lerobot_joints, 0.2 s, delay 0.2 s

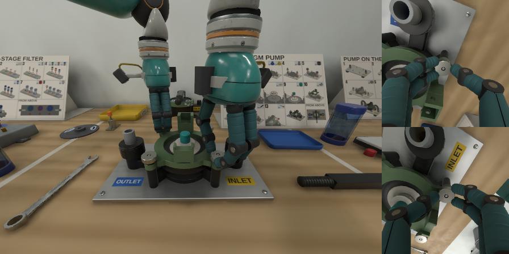R joints 97 44 -82 113 -89 80 58, 380 -46 85, 1 1 -100, -86 -51 -1, 17, tips 0 -18 145, 12 17 146, -12 16 146. L joints 99 42 -86 85 -82 79 79, 500 74 84, -1 -1 -100, 96 28 -1, 16, tips 0 16 145, 12 -17 146, -12 -17 146. Torso joints 479. Base. Head 0 25. Camera 200 0 216, 91 0 -42, 0 -100 0
{"right_j1.pos": 96.6, "right_j2.pos": 44.3, "right_j3.pos": -81.7, "right_j4.pos": 112.7, "right_j5.pos": -89.1, "right_j6.pos": 80.1, "right_j7.pos": 57.9, "right_grip.pos": 14, "right_thumb_x.pos": 0.0, "right_thumb_y.pos": -17.9, "right_thumb_z.pos": 144.6, "right_index_x.pos": 11.5, "right_index_y.pos": 16.9, "right_index_z.pos": 146.0, "right_middle_x.pos": -11.5, "right_middle_y.pos": 16.1, "right_middle_z.pos": 145.6, "left_j1.pos": 98.8, "left_j2.pos": 41.5, "left_j3.pos": -86.0, "left_j4.pos": 85.1, "left_j5.pos": -81.9, "left_j6.pos": 78.7, "left_j7.pos": 78.9, "left_grip.pos": 13, "left_thumb_x.pos": 0.0, "left_thumb_y.pos": 15.9, "left_thumb_z.pos": 144.6, "left_index_x.pos": 11.5, "left_index_y.pos": -17.3, "left_index_z.pos": 146.2, "left_middle_x.pos": -11.5, "left_middle_y.pos": -17.1, "left_middle_z.pos": 145.7, "t1.pos": 479.0, "forward.pos": 0.0, "left.pos": 0.0, "turn_left.pos": 0.0, "pan.pos": 0.0, "tilt.pos": 25.1}

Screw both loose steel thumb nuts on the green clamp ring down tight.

{"right_j1.pos": 97.2, "right_j2.pos": 44.7, "right_j3.pos": -82.3, "right_j4.pos": 112.7, "right_j5.pos": -88.5, "right_j6.pos": 79.5, "right_j7.pos": 110.6, "right_grip.pos": 1, "right_thumb_x.pos": 0.0, "right_thumb_y.pos": -7.4, "right_thumb_z.pos": 141.1, "right_index_x.pos": 11.5, "right_index_y.pos": 9.2, "right_index_z.pos": 143.5, "right_middle_x.pos": -11.5, "right_middle_y.pos": 8.5, "right_middle_z.pos": 143.1, "left_j1.pos": 97.3, "left_j2.pos": 41.6, "left_j3.pos": -83.4, "left_j4.pos": 85.7, "left_j5.pos": -83.8, "left_j6.pos": 80.2, "left_j7.pos": 26.4, "left_grip.pos": 1, "left_thumb_x.pos": 0.0, "left_thumb_y.pos": 5.8, "left_thumb_z.pos": 140.9, "left_index_x.pos": 11.5, "left_index_y.pos": -7.3, "left_index_z.pos": 142.7, "left_middle_x.pos": -11.5, "left_middle_y.pos": -8.8, "left_middle_z.pos": 143.2, "t1.pos": 478.9, "forward.pos": 0.1, "left.pos": 0.2, "turn_left.pos": 0.0, "pan.pos": 0.1, "tilt.pos": 25.0}
